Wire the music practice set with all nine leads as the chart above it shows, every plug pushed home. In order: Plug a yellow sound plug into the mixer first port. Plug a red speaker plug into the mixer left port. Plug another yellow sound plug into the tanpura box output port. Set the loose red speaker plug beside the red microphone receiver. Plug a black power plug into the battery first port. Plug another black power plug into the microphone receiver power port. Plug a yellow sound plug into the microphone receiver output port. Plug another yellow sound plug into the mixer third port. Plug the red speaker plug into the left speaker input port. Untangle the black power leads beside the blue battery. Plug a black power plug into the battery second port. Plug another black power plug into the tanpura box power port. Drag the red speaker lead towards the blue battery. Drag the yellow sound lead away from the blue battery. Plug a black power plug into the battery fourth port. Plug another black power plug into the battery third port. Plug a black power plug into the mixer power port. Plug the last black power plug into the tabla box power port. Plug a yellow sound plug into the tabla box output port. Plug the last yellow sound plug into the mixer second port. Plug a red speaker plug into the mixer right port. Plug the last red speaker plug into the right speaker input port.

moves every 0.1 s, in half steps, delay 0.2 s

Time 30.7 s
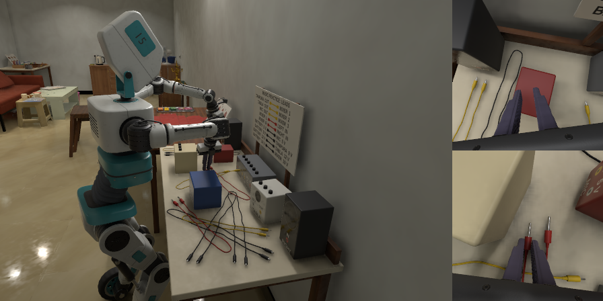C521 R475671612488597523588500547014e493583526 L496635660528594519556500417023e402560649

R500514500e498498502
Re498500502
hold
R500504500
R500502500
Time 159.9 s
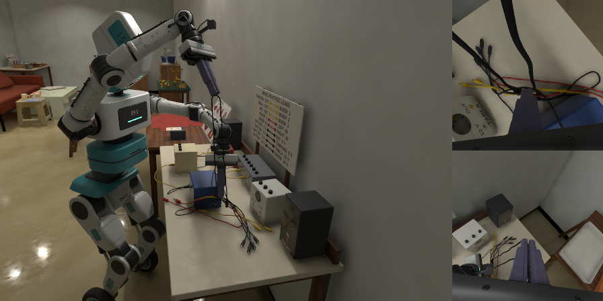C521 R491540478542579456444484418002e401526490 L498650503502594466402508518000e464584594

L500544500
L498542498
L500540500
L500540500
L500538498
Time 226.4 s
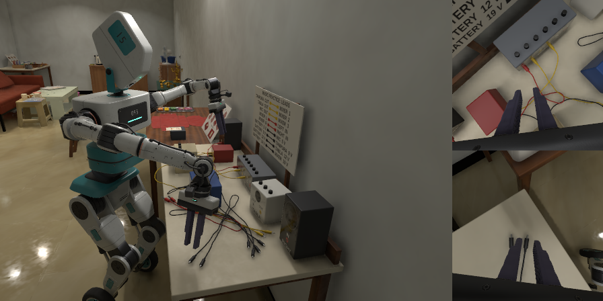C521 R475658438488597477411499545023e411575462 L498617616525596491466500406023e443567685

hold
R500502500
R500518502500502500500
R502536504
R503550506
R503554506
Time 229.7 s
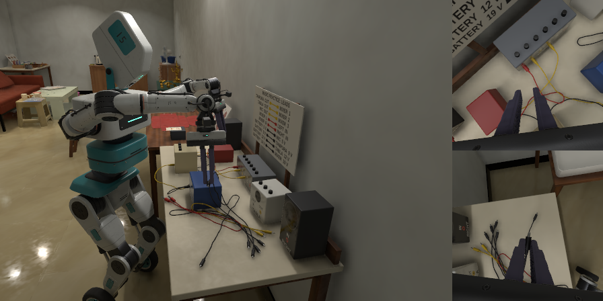C521 R488608466511594469401511498010e408548470 L498617616525596491466500406023e443567685

R507478509500494498500
hold
R500500500
hold
hold
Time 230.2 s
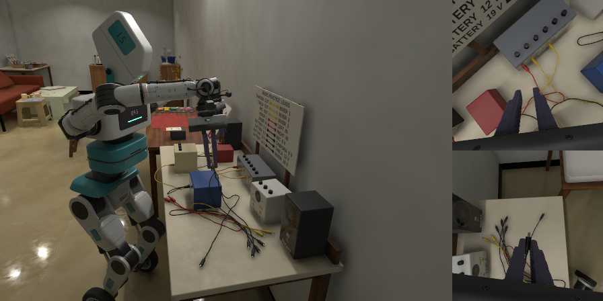C521 R490601469514594469401512491010e408545472 L498617616525596491466500406023e443567685

hold
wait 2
R504490522498492498500
R508476547498484496500
R515460579499474492500
R521448603499464488500e494470525
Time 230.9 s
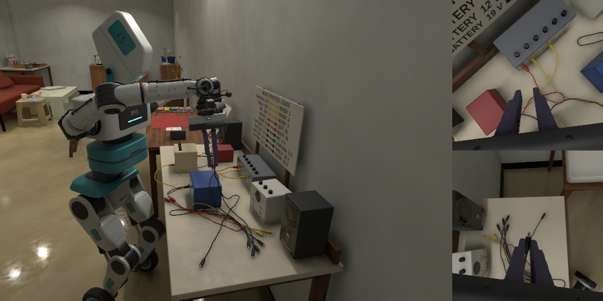C521 R490600472516594469402513487010e408545473 L498617616525596491466500406023e443567685

R524442614499460488500e495468533
R523442618501458488500e501474534
R523444620503458488500e503478532
R519448623503458488500e503482532
R513454627505458486500e502486528
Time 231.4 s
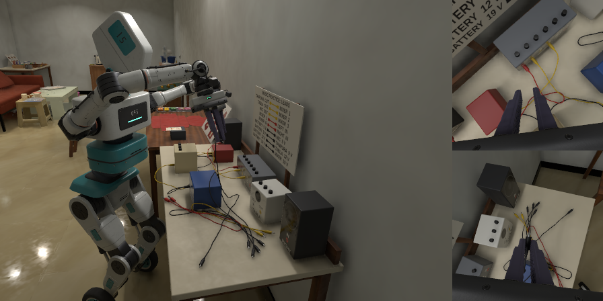C521 R496585501536591477414522454010e407538480 L498617616525596491466500406023e443567685

R506466632507458485500e504492524
R498480635507456487500e506496518
R490492635507456487500e507500515
R480506634509458487500e507504509
R471518631511460489500e511510507
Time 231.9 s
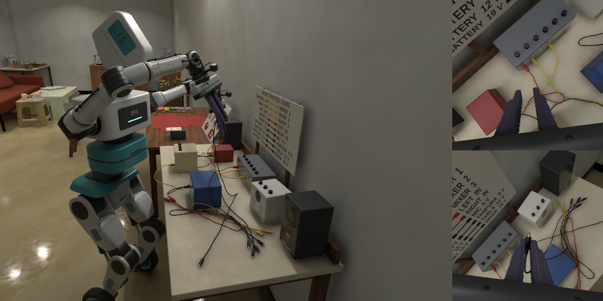C521 R498576537552585499442534426010e409534488 L498617616525596491466500406023e443567685

R461530626509460493500e514514505
R452544619508460497500e519520506
R439560602504460502500e518522504
R427574579497460506500 L498502496500500502500
R418586547489464511500 L494506476498500502500
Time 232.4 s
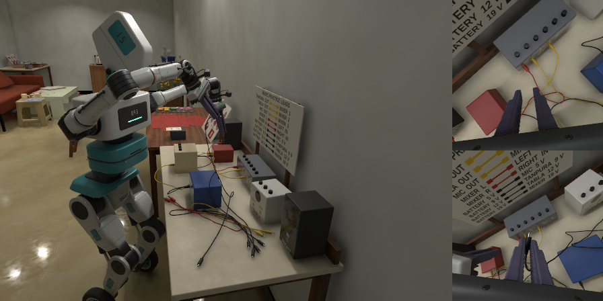C521 R486586574552581527480543412010e413538491 L498617616525596491466500406023e443567685

R413598518481468514500 L490514451494500505500
R411602492477472516500e510516495 L483526417491502507500
R413602474473474516500e506512495 L474534390489502509500
R418602459471476515500 L469538376487502511500
R425600448473478514500 L471538374485502511500
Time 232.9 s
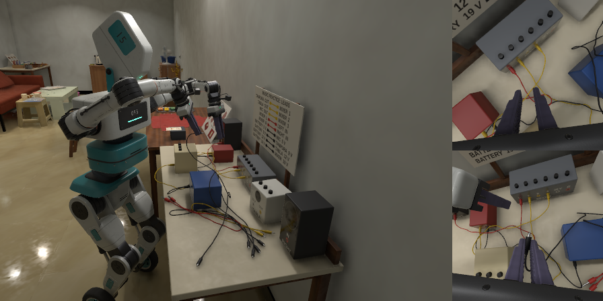C521 R465609579535590527501528404010e416543491 L495621602520597486465494406023e447565680

R434596434475480512500 L471536374485504511500e548494427
R443592419477482512500 L471536372485504511500e545498422
R455582406481484508500 L470538370485502511500e543506420
R473572396484486503500 L471538372485502511500e539514416
R494560388492492497500e465520425 L471534376485502509500e533520419
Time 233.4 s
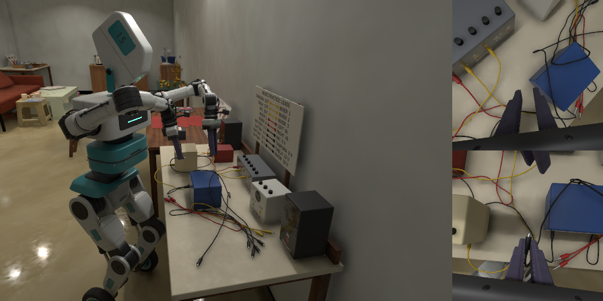C521 R446636561521597510519506402010e417549485 L486632568509596474464479409023e461563660

R512552388497496492500 L474532386485502509500e525522423
R525566417499498492500 L480524415489502507500
R528586455 L489516447492500503500
R531576487500500498500 L498506476494500501500
R530552503500500498500
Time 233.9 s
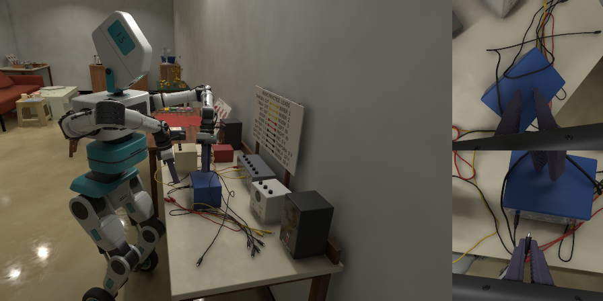C521 R447654535524597507525501403010e409557466 L479640539500593464465467412023e469568639

R518526504 L500498500
R506508503
hold
L500500500
hold
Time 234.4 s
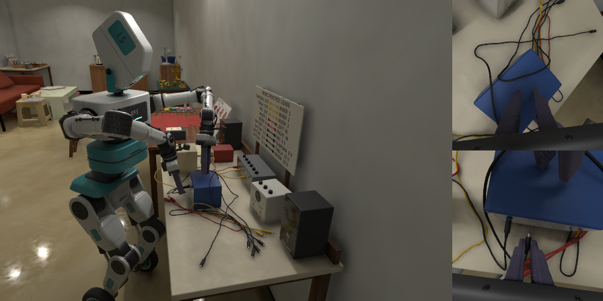C521 R452664535525597507525500403010e413565467 L479641537500593462465465413023e470569637

hold
hold
hold
hold
R508498505500502498500 L500514500
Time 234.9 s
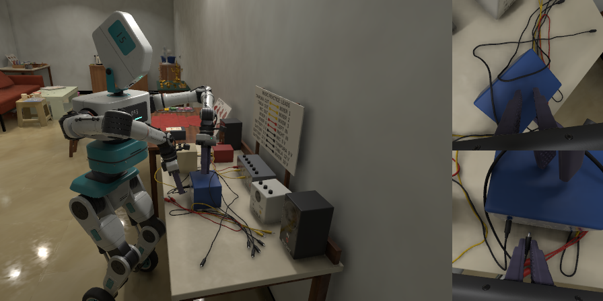C521 R452664535525597507525500403010e413565467 L479641537500593462465465413023e470569637

R517498511500504496500 L500528500
R519500510 L500532500
R519500506 L500528500
R518502504e507498511 L500528500
R520502504502500500500 L498528500
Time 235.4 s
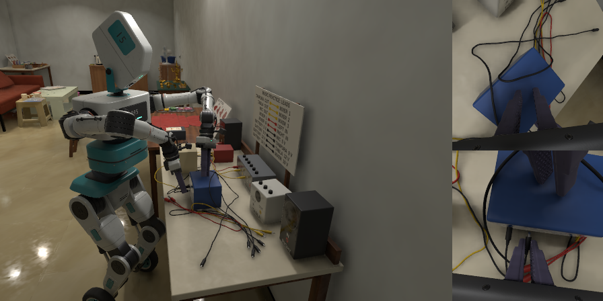C521 R455664537527596506524499403010e415565469 L479644537500592462465464413023e470570637

R524500504502500498500
R527500506501500494500 L496528498
R526502504503500490500
R526502504503500490500
R518500500500500500500 L494528499
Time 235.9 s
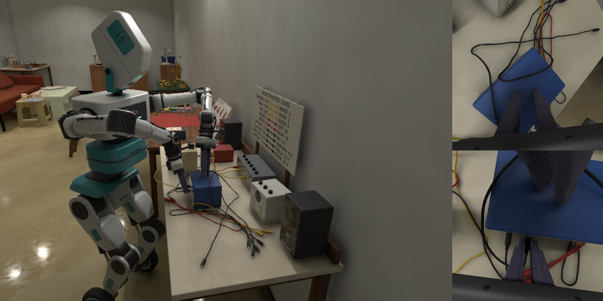C521 R458664538527596506523499403010e416565471 L479644537501593462465465413023e470571636

R518498502499500506500
R518500502500500500500
R520500502503500492500
hold
hold
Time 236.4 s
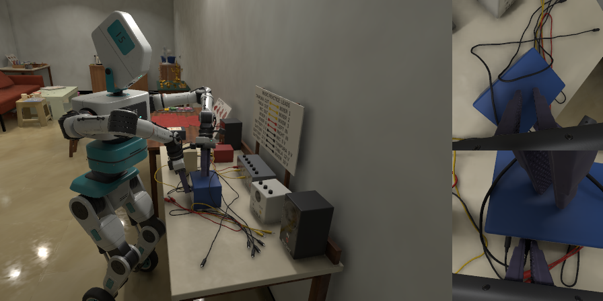C521 R458664538525597506524500403010e416566472 L479644537502593463465465413023e470570636

hold
R508500501502500496500 L496528498
R498500498500500500500e498492500 L498528500
R496500498
hold
L500528500
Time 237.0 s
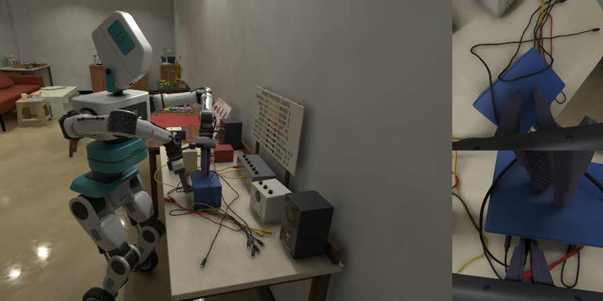C521 R458664538526596506524500403010e416565472 L479644537501593462465465413022e470570637

hold
hold
R496500498500500502512
hold
hold
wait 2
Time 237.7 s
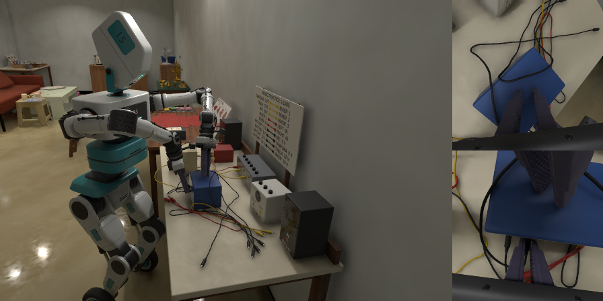C521 R458664538526596506523500403010e416565472 L479644537500593462465465413022e470571636

R502500498
R497490494500502500500 L498516498
R489468487500506500500 L498494498
R481456462500524500500 L500464504502502500500
R469460422500552500500e454466456 L505428510505504493500e490454501
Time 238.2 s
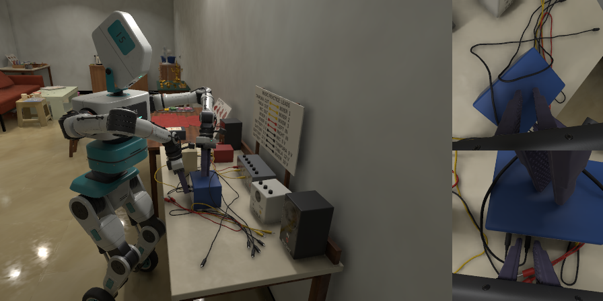C521 R457662537526596506522500403022e414563470 L479644537500593463465465413023e470570636

R467474395500572500500e445474449 L512412527517508482500
R472490384500582500500e447488450 L520414548531516469500
R481502381500584502500e452500454 L523430552535518467500
R493506376500584502500e454506458 L518452541526514474500
R509508375500580500500e463508469 L512476525517508484500
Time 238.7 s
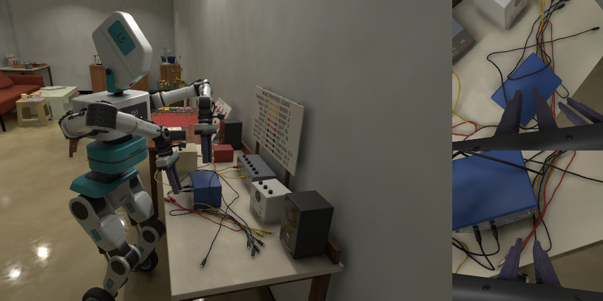C521 R450654516526596493472500404022e403558459 L481626544510596475456482412023e467558635

R525508377498574500500 L505492512
R542506382498568502500 L502498502502500498500
R554504389500562502500
R563504392498558500500
R567504396498554498500e529516515 L500502500
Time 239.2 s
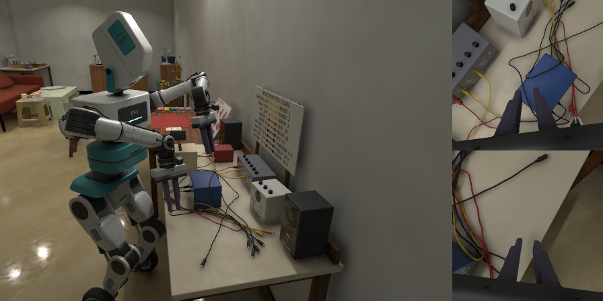C521 R454656482514597478415500448022e394561451 L484619550522597487448500414023e465551634

R568504402498550498500e538520523
R568502404498548498500e547528530
R564504410498544498500e551534536
R556502425498538498500
R549502437498532498500
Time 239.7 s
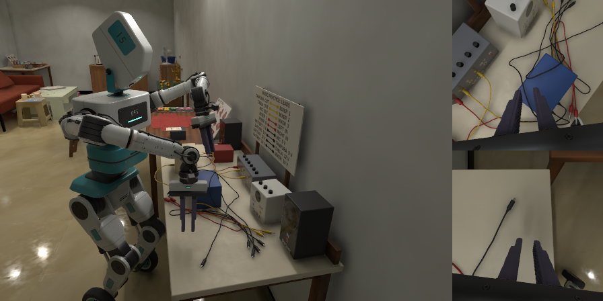C521 R472657454500597474400499497022e402567456 L484619550523597487449500414023e465551634

R541502446498526498500
R532502459498520498500
R522502476498512498500
hold
hold
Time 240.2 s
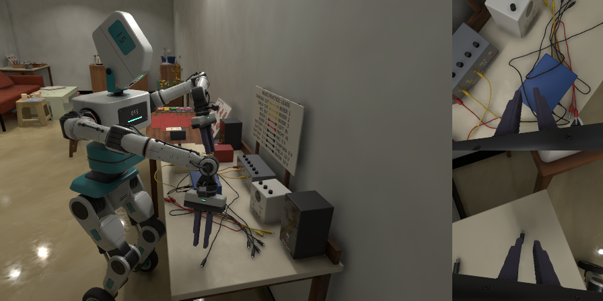C521 R483657436492597476404499528022e416579468 L484619550522597487449500414023e465550633

hold
hold
hold
R504500500500500500500
R506500499
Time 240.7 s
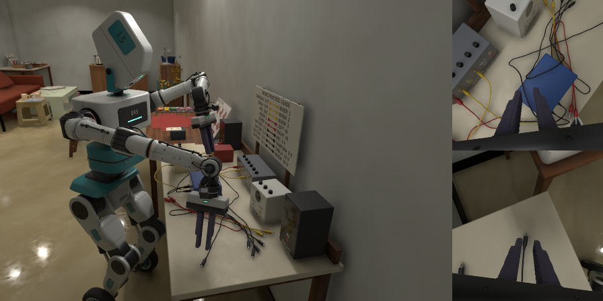C521 R485657435493596475404500529022e418580471 L484619550522597487449500414023e465550634

hold
hold
hold
R502500498501500492500
R502498498503500484500
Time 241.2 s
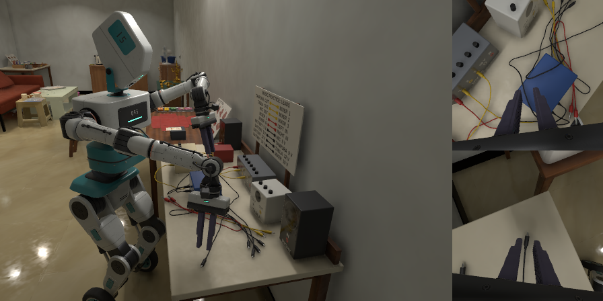C521 R485657435493597475404500529022e419581472 L484619550522597487449500414023e465551634

R500496498502500482500
R500498502503500486500
R500498502501500492500
hold
hold
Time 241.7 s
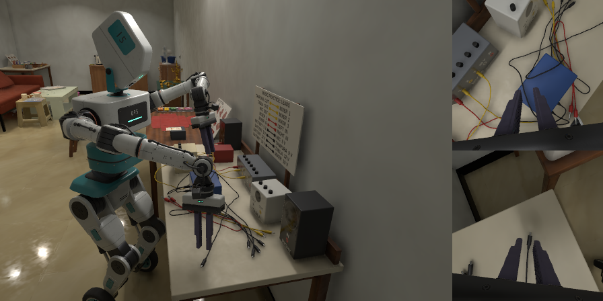C521 R486657435505597476405512529022e410576461 L484619550522597487449500414023e465551634

hold
R498522502
R498542502
R500556500e507524507
R500556500e511526509
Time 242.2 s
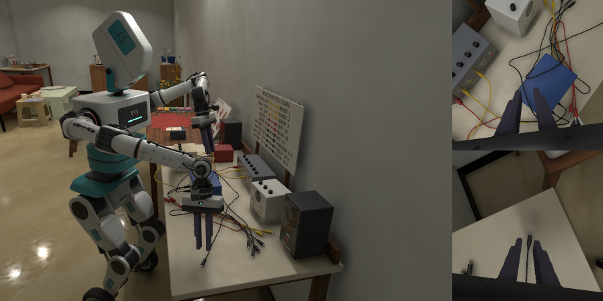C521 R485660436505597476405512529022e409576460 L484619550522597487449500414023e465551634

R500546500e505524506
R500532500e504518504
R500518500
hold
hold
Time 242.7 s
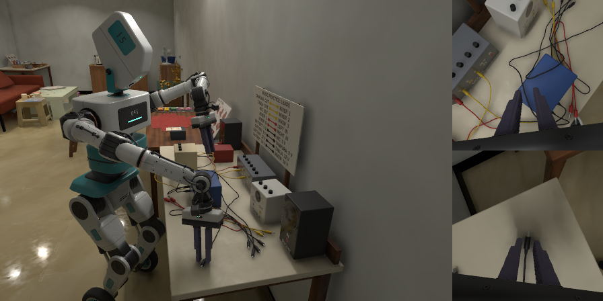C521 R485672436505597476405512529022e411582462 L484619549522597487449500414023e465551634

hold
R500500500500500500477
hold
hold
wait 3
R500494500
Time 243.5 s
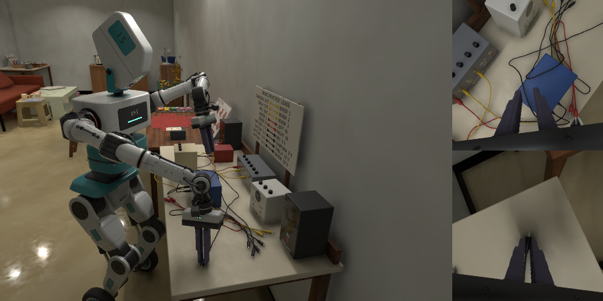C521 R485672436505597476405512529011e411583462 L484619550522597487449500414023e465551634

R500474502500498500500
R501446506500496500500
R502416522500486502500
R501394538498476502500e485432489
R500388548496470504500e482428496
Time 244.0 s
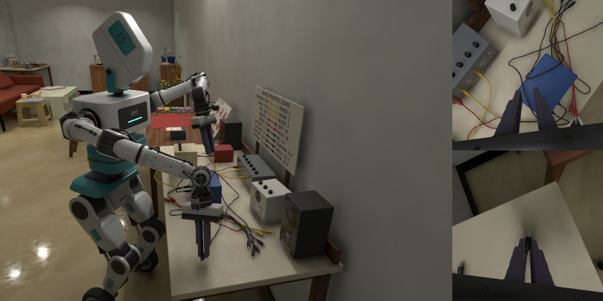C521 R485664437506597476404512526010e410579461 L484619549522597487449500414023e465551634

R501390554494466505500e484434501
R501392558494464505500e487438507
R502392562494462505500e487442511
R504392564494462505500e489446517
R503392562494462503500e492448519
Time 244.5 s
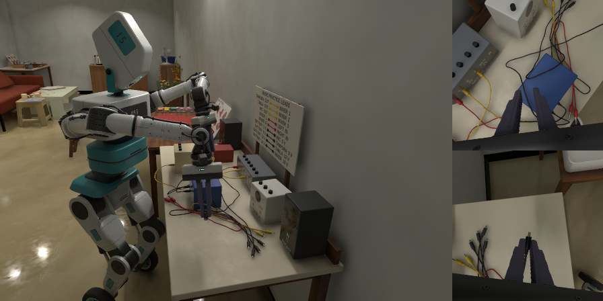C521 R486633451511596474401510495010e405561460 L484619550522597487449500414023e465551633

R503392562494462503500e492452521
R503392562494462503500e494454525
R503398560494462501500e494456527
R505406556496466500500e494462527
R504432542496476500500
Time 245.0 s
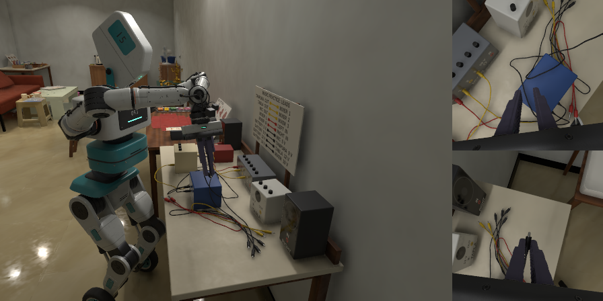C521 R487603468519595474409507459010e402547465 L484619550522597487449500414023e465551633

R502458526498484500500
R501480510
hold
hold
hold
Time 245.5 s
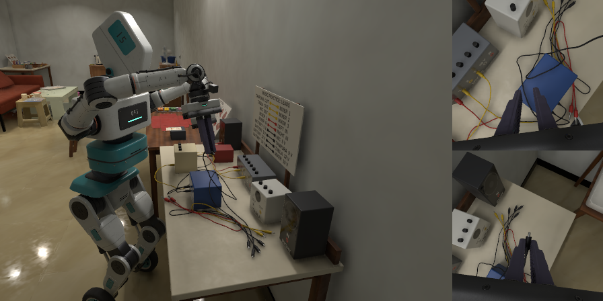C521 R488590476524594476418506444010e402540470 L484619549522597487449500414023e465551633

hold
B499500502
B498500510
B496500521
R502500504 L500500502 B493500532
B491500541
B489499550
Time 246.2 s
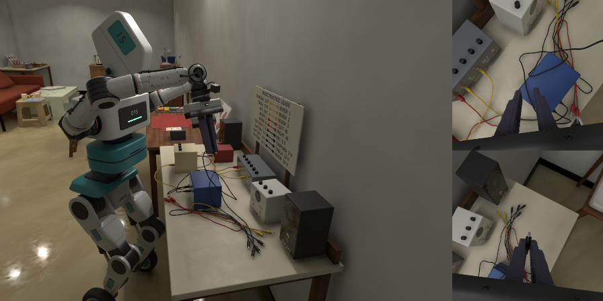C521 R490590480524594477419506441010e404540471 L484619554523597488451500413023e462551637

L500500502 B487499558
R500498502500498498500 B486499565
B485499571
B484499575
B484499577
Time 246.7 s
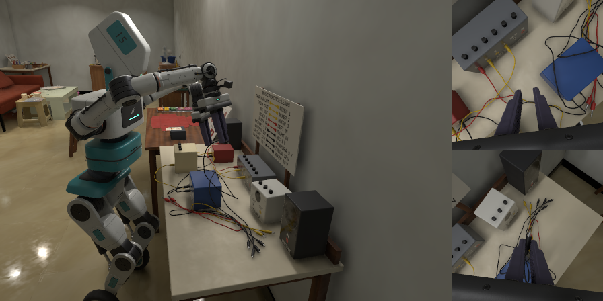C521 R500590510529594482433506426010e418540484 L480619580525597492470500405023e441551658

B484499577
B483499577
B484499575
L498498500 B485499571
B486499565
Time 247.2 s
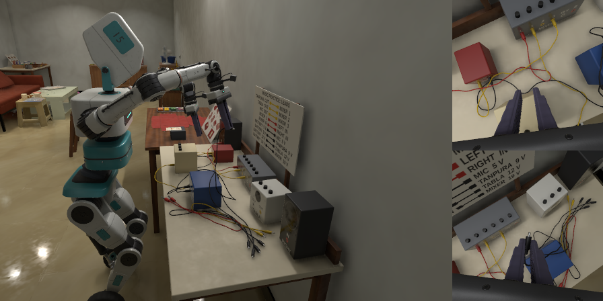C521 R504590560533594492461506408010e435540511 L462620620526597500502500400023e397551682

B487499559
B489499552
R500500498 B491500543
B493500533
L502502498 B495500523
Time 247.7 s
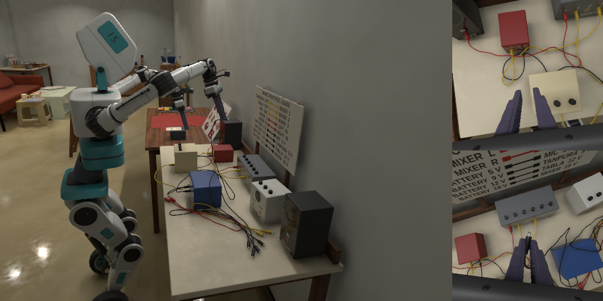C521 R497590592534594499481506402010e440540526 L443619641526596506523500403023e371551688

R502500498 B497500512
R502502496 L502500498
hold
hold
hold
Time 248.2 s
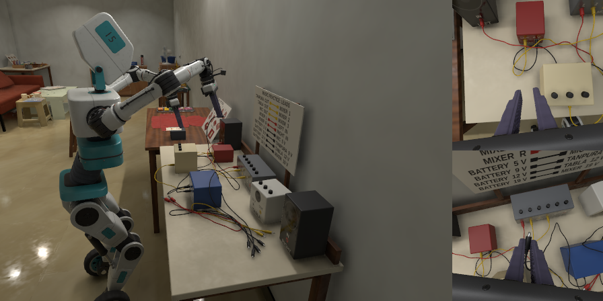C521 R493590602534594502489506401010e441540533 L436619648525597508530500405023e360551689

R500498500498502500500
hold
R500502500500500500500
R500502500
hold
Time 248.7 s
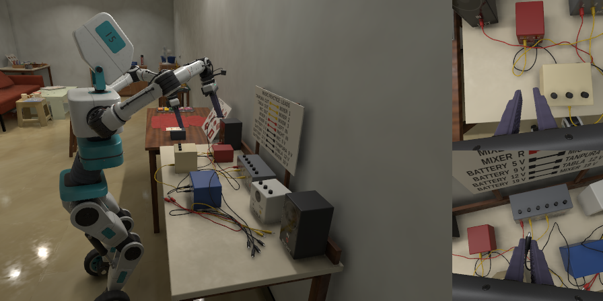C521 R493590602534594501488506401010e441540533 L436619648525597508530500405023e360551689

hold
hold
hold
hold
hold
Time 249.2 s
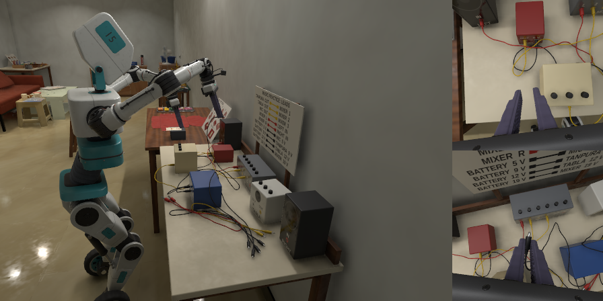C521 R493590602534594502488506401010e441540533 L436619648525597508530500405023e360551689

R479508492500498502500 L507510489486506495500
R456518482501494506500 L516522475469512489500
R427526470499490510500 L524536456450520484500
R404536460497486512500e500500434 L533544441434526480500
R392542457497486514500e496502434 L535544441428528478500
R388546460497486516500e497508444 L531538447430526480500
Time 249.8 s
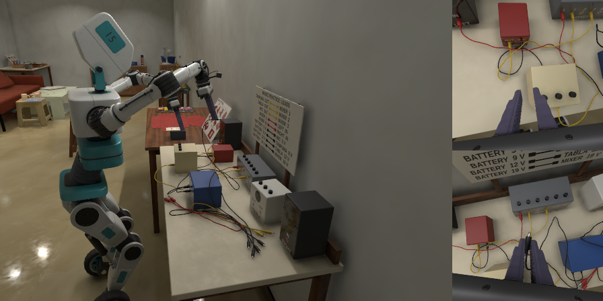C521 R481595597530595503493505400010e442540521 L440625640532592477518471406023e355566698

R387550468495488514500e498508458 L523528462447518487500
R385554476495490512500e500506476 L516518476465510491500
R386558488495492510500e502502498 L507508487482506496500
R387562498495494508500e502498520
R393566514494496505500 L500498500500500498500
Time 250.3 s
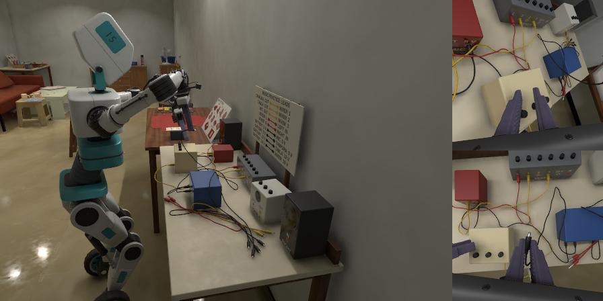C521 R451608588520598504505503400010e441542511 L446633629534565432497429430023e353589701

R398568527496498502500
R407572540496498502500
R416574554498496500500
R432574570500492500500e491510619
R449574587502488498500e485520620
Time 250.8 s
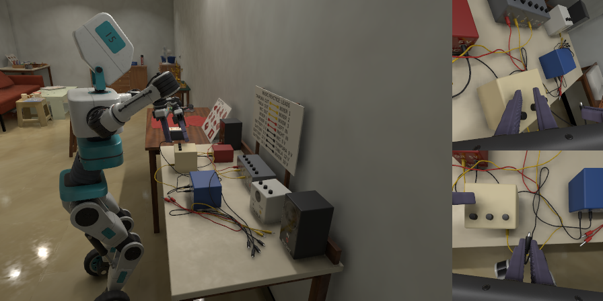C521 R425625594518598500507498400010e442540527 L446633629534564431496428431023e352589701

R466576595506488497500e484536612
R482580594506488497500e484548596
R500590572506490497500e490556573
R514598547e500556548
R524578524504496500500
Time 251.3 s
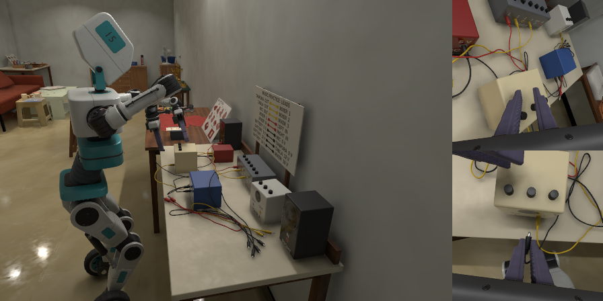C521 R413646616520598502517498401010e437548559 L446633629534564431496428431023e352589701

R529550511
R523524506
hold
hold
R502500500
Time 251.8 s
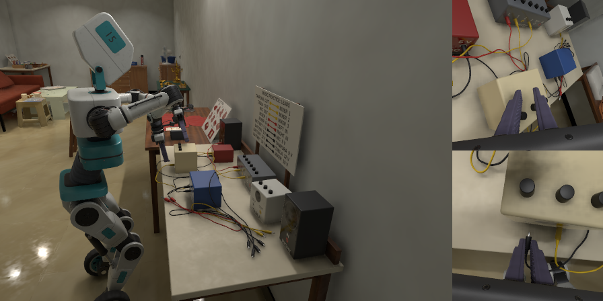C521 R417664623520598504520500402010e438559565 L446633629534564431496428431023e352589701

L500502500
R508500505500500498500 L500512500
R515500509500498496500 L500524500
R519500508 L500528498
R518500504 L500524498
R520500502 L498522498
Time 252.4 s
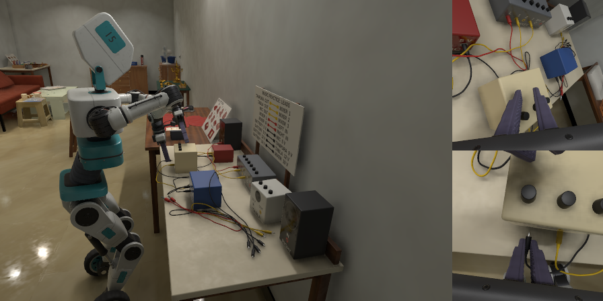C521 R419664624522597504521500402010e438559566 L446636629534564431496428431023e352590701

R520500504
R524500504502502498500 L494522497
R527500506501502494500 L490522495
R527502506501500490500
R527502506503500488500 L490522495
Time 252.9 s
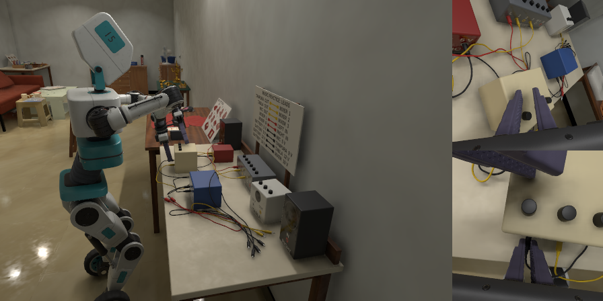C521 R423664625521598505521500402010e440560564 L446636629536563431495428431022e352591701

R524500504502502496500
R518498502499502506500
R520500504500500502500 L490522495
R520502504501500492500
hold
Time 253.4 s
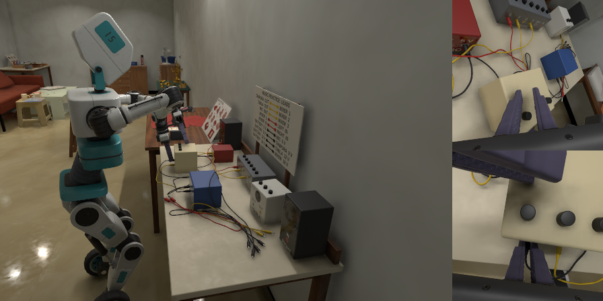C521 R424664625519598504521500402010e441561563 L446636629537563431494428431022e351591701

hold
R510500501502500496500e496492502 L494522497
R500500498500500500500e496492502 L498522500
R498500498
hold
